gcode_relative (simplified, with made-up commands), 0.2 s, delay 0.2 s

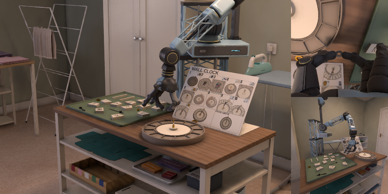R 629 -341 76, -3 -7 -100, -71 -70 7, 15, tips 0 -21 158, 30 113 166, 0 17 160, -30 115 165. Base. Camera 2711 -592 708, -96 7 -26, 7 100 0

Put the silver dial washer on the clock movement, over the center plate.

G91 G1 X52.8 Y7.5 Z7.4 A0.8 B0.3 C12.4 S10.9
